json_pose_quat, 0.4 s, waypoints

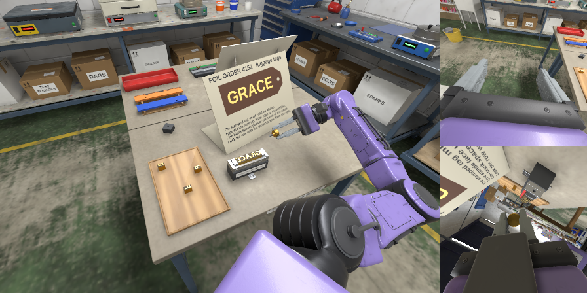R 282 -584 1003, 58 70 -42, -74 24 -63, 24. L 421 333 1236, 89 -29 -34, -35 -93 -12, 94. Base. Head -50 46. Camera 102 -62 1457, 45 -54 -71, -77 -64 0
{"right": {"position": [0.282, -0.584, 1.003], "rotation": [0.537, -0.617, 0.574, 0.032], "gripper": 0.024}, "left": {"position": [0.421, 0.333, 1.236], "rotation": [0.053, 0.799, -0.179, 0.571], "gripper": 0.094}, "base": [0.000, 0.000, 0.000], "head": [-0.872, 0.794]}

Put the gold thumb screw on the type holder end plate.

{"right": {"position": [0.271, -0.584, 0.934], "rotation": [0.570, -0.564, 0.594, 0.056], "gripper": 0.000}, "left": {"position": [0.422, 0.333, 1.236]}}
